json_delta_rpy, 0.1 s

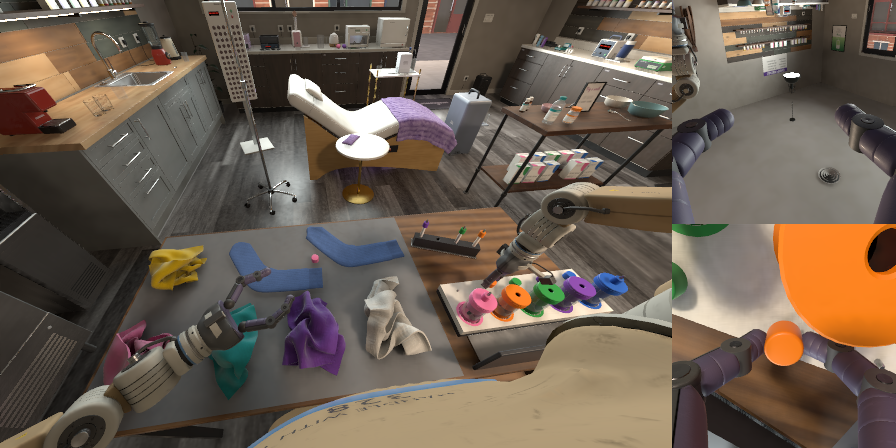R 226 -580 917, 1 0 -100, -11 99 0, 19, tips 0 -18 145, 0 17 146. L 349 1 1080, 35 -94 0, 94 35 0, 70, tips 0 43 146, 0 -43 146. Base. Head -22 46. Camera 86 -28 1508, 64 -26 -72, -38 -93 0

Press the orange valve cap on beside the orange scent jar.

{"right": {"position": {"x": 0.1, "y": -0.2, "z": -5.9}, "grip": 0.03}, "left": {"grip": 0.56}}
